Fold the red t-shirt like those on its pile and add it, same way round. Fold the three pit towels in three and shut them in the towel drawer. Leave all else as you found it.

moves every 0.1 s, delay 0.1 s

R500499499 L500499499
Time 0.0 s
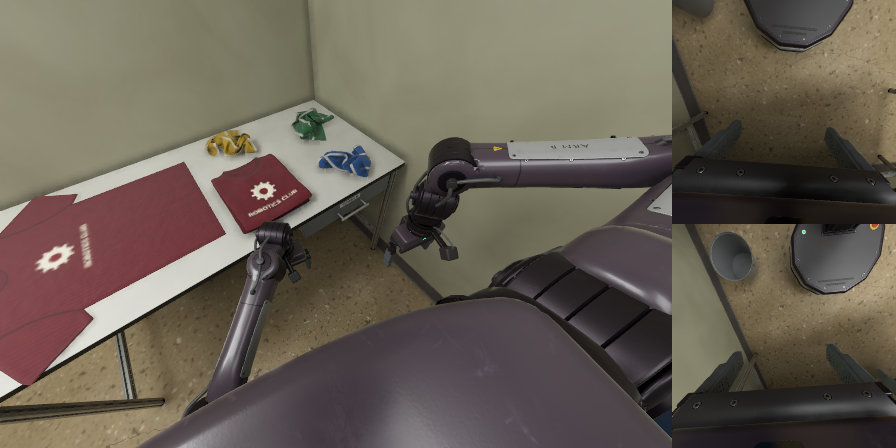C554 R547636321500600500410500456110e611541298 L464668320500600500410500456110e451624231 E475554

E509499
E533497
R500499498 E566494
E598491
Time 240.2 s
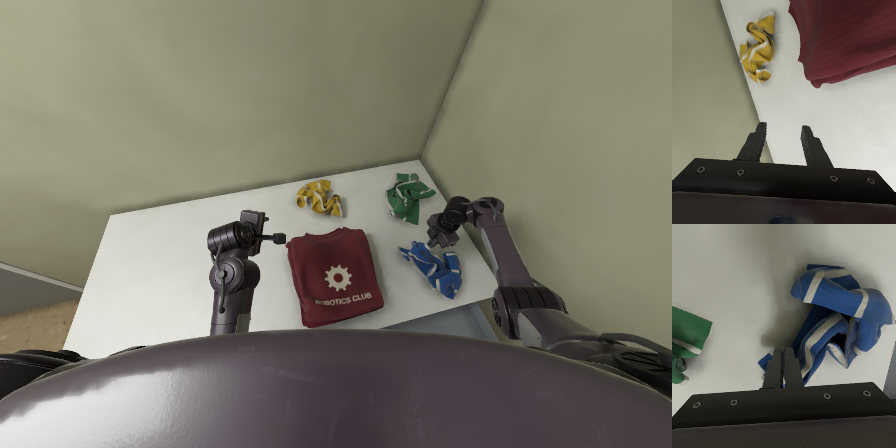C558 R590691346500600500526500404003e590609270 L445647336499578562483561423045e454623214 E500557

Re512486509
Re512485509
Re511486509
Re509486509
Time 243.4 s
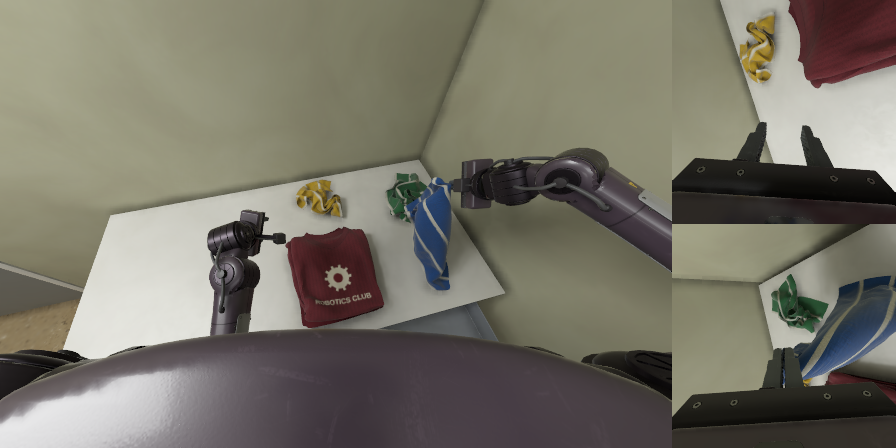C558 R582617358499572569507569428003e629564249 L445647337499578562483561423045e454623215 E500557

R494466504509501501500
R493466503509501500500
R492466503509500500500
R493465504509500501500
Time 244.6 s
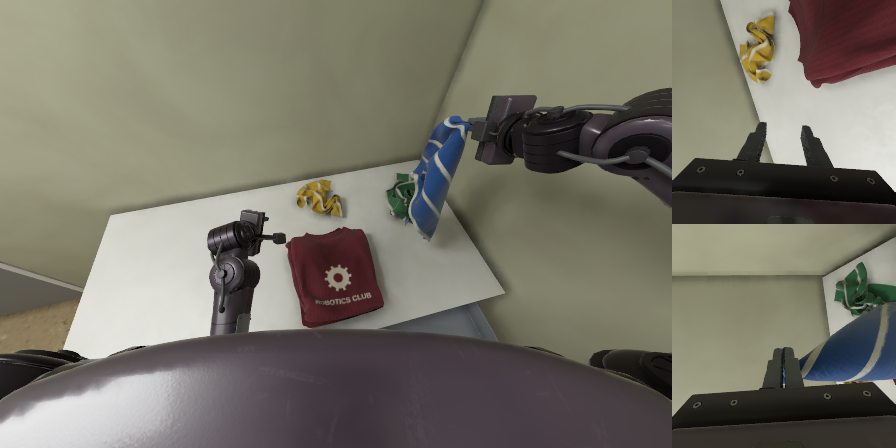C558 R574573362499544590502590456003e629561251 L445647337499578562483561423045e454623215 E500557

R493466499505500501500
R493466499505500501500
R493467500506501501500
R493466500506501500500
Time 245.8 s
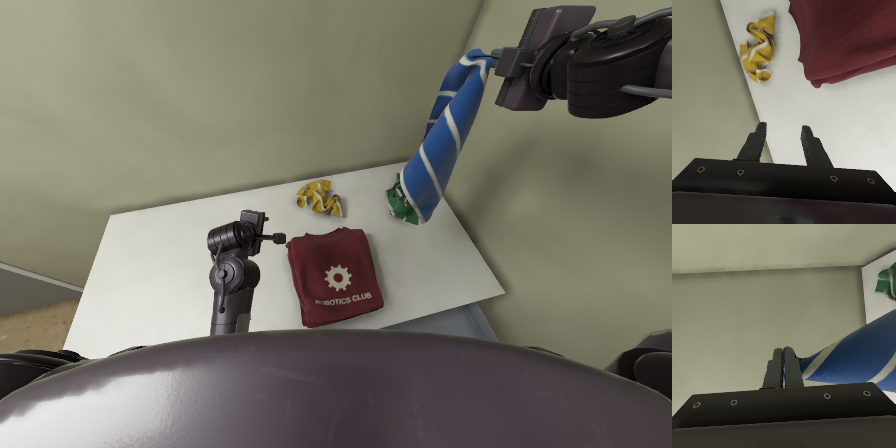C558 R569546363499531595500595469003e625561264 L445647337499578562483561423045e454623215 E500557

hold
hold
R498499498
hold
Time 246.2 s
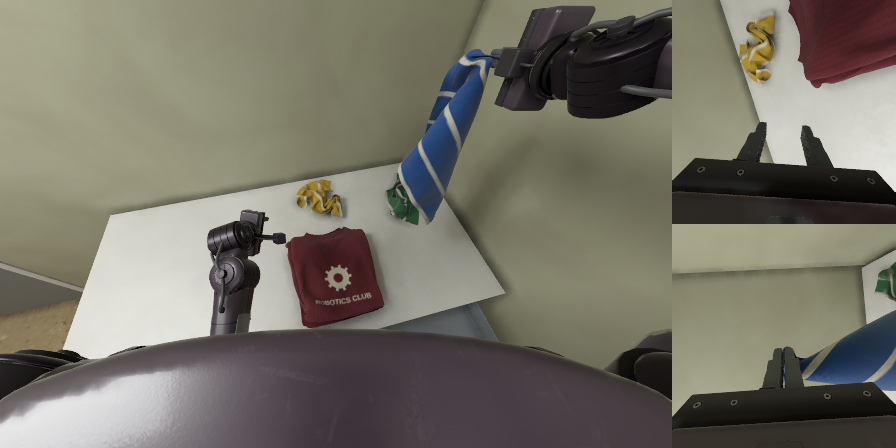C558 R569546363499531595500595469003e625561264 L445647337499578562483561423045e454623215 E500557

hold
hold
hold
hold
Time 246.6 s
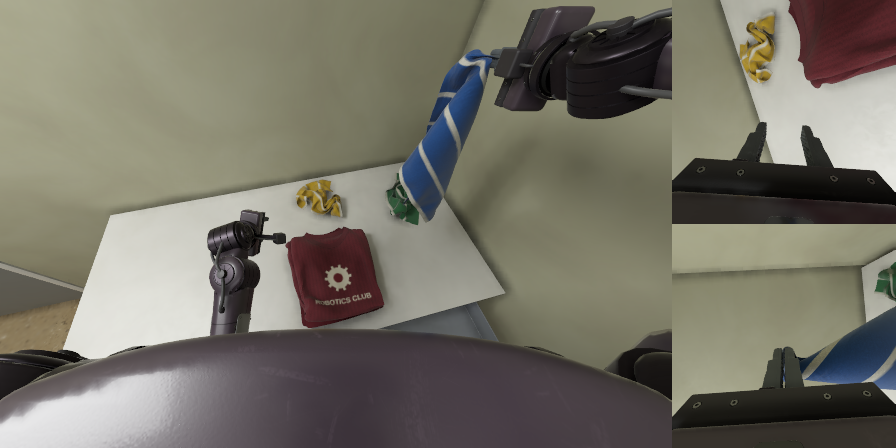C558 R569546363499531595500595469003e625561264 L445647337499578562483561423045e454623215 E500557

hold
hold
hold
hold
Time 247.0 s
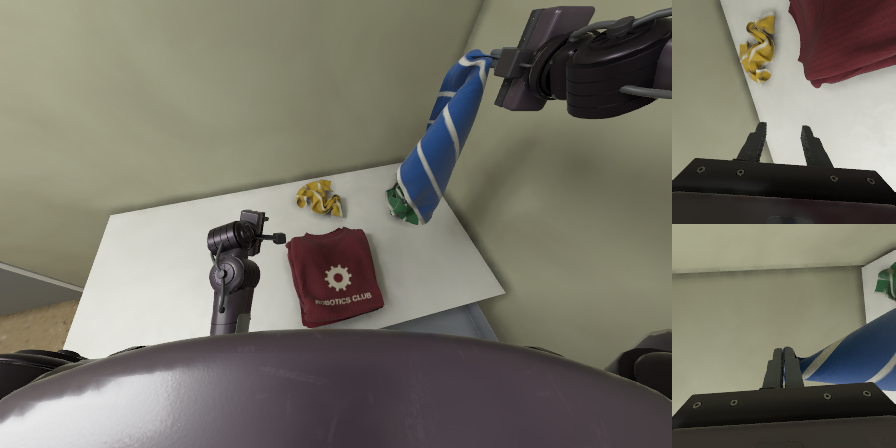C558 R569546363499531595500595469003e625561264 L445647337499578562483561423045e454623215 E500557

hold
hold
hold
hold
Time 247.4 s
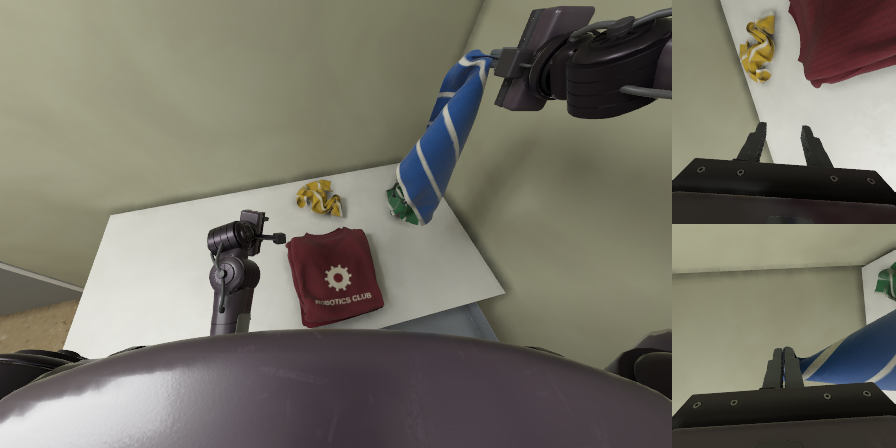C558 R569546363499531595500595469003e625561264 L445647337499578562483561423045e454623215 E500557

hold
hold
hold
hold
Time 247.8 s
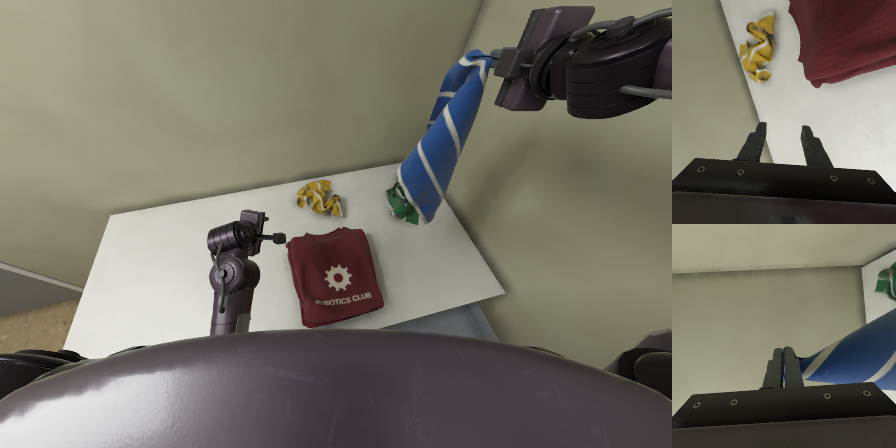C558 R569546363499531595500595469003e625561264 L445647337499578562483561423045e454623215 E500557

hold
B499502501
B497508503
B493516506
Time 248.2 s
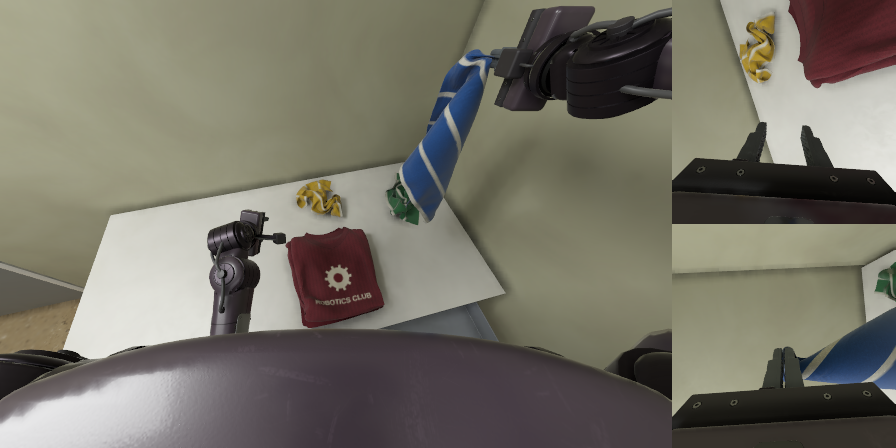C558 R569546362499531595500595469003e624561264 L445647336499579562483561423045e453623214 E500557

B488524510
B484532513
B482540516
B479546518
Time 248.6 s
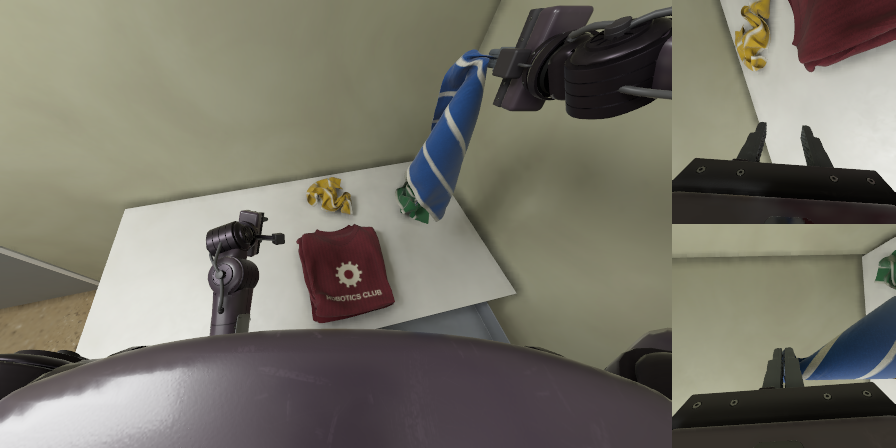C558 R568546362499531595500595469003e620561264 L444647336499579562483561423045e451623212 E500557

B476550520
B474554522
B472558523
B471560524
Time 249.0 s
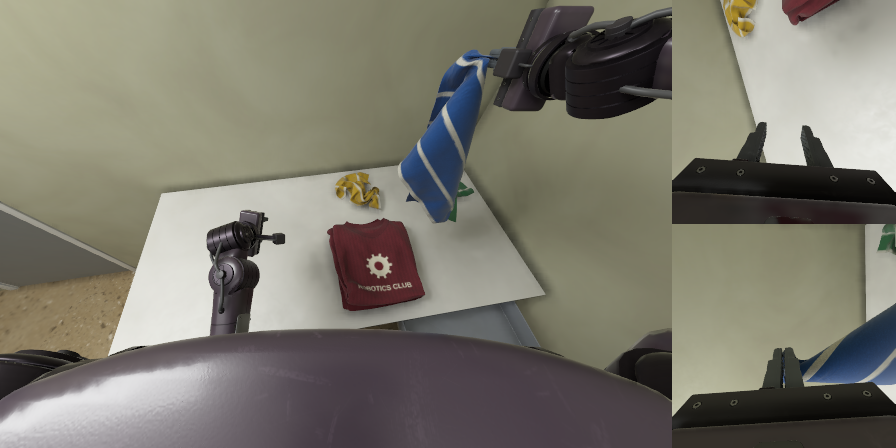C558 R569546362499531595500595469003e625561264 L445647336499579562483561423045e454623214 E500557

B471561525
B471561525
B471560524
B472557523
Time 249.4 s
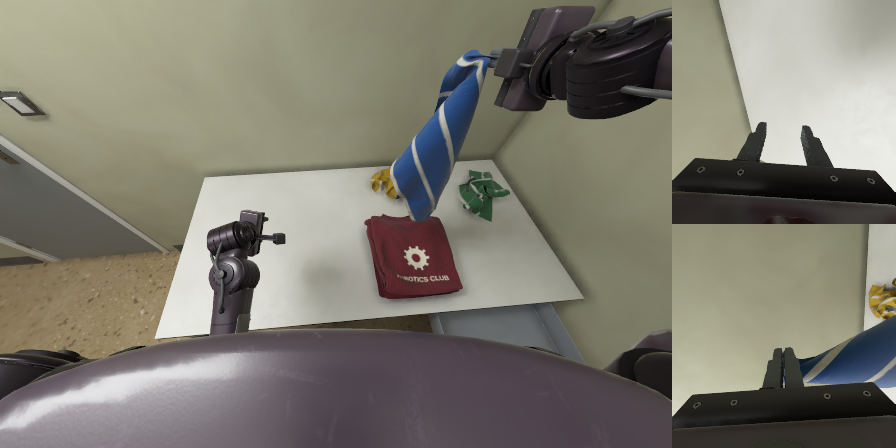C558 R569546362499531595500595469003e622561263 L445647336499578562483561423045e451623213 E500557

B474553522
B477549520
B480544517
B483537515
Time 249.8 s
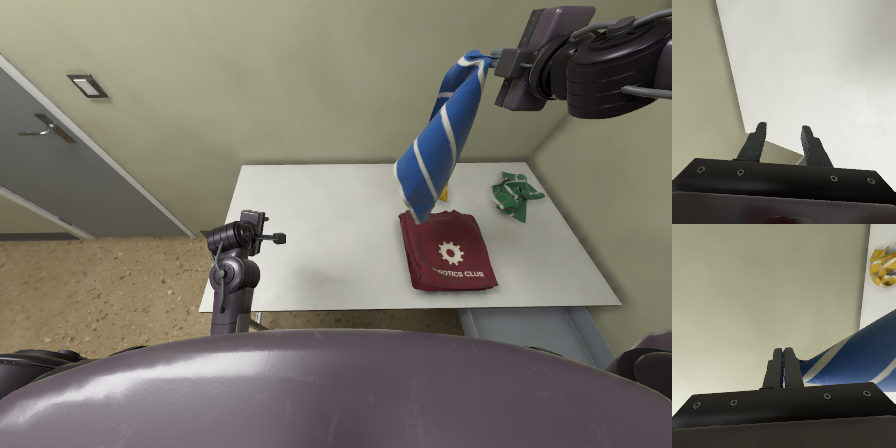C558 R569545363499530595500595470003e626561264 L446647337500578562483561423045e455623215 E500557

B486530512
B489522509
B493514506
B497506502
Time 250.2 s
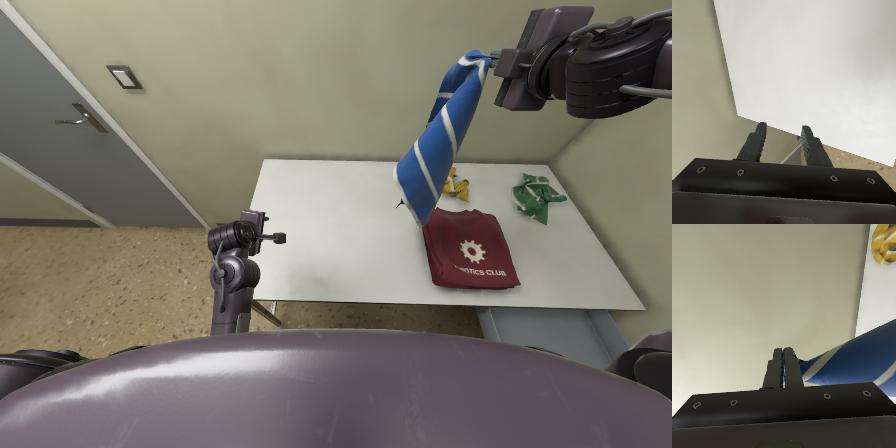C558 R569545363499531595500595469003e627561264 L446647337500578562483561423045e456623215 E500557

hold
hold
hold
hold
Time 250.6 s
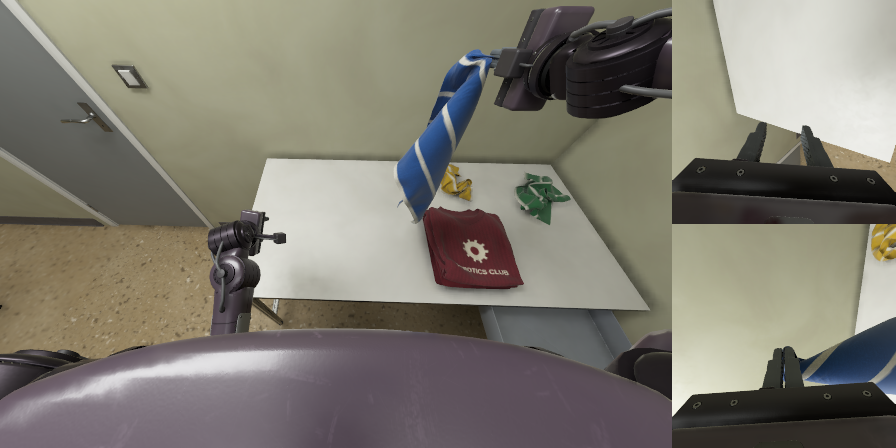C558 R569546363499531595500595469003e625561264 L445647337499579562483561423045e454623215 E500557

hold
hold
hold
hold
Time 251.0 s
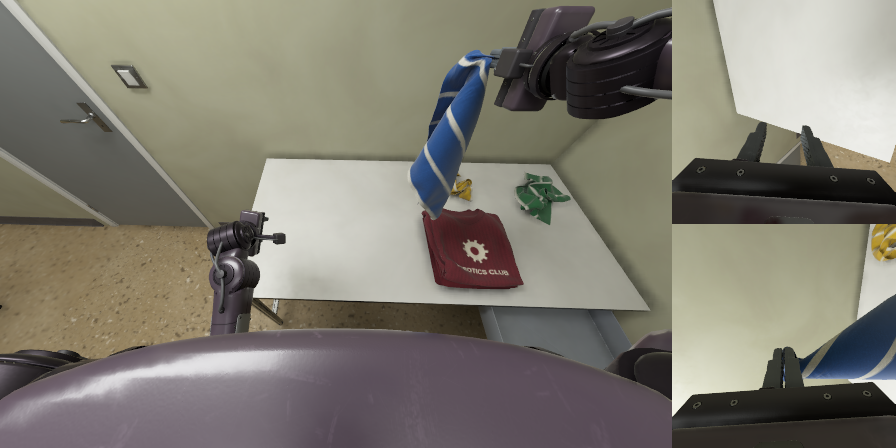C558 R569546362499531595500595469003e625561264 L445647337499578562483561423045e454623215 E500557

hold
hold
hold
hold
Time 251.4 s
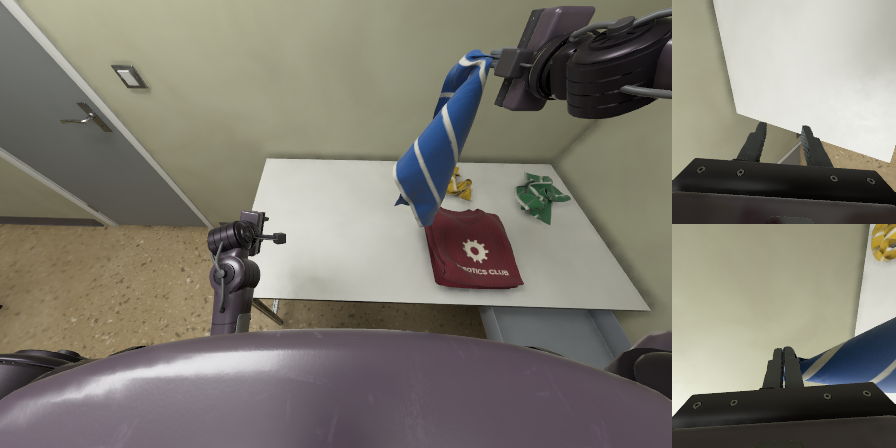C558 R569546363499531595500595469003e625561264 L445647337499578562483561423045e454623215 E500557

hold
hold
hold
hold
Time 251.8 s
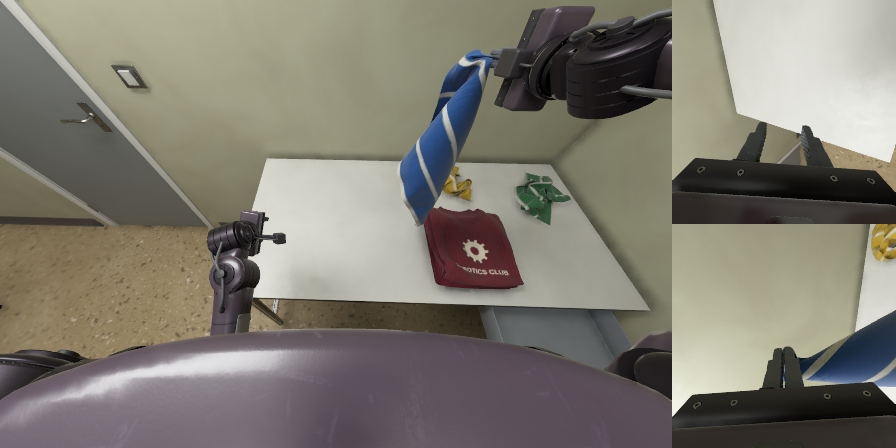C558 R569546363499531595500595469003e625561264 L445647337499578562483561423045e454623215 E500557

hold
Le495501501
Le484502500
Le476502500
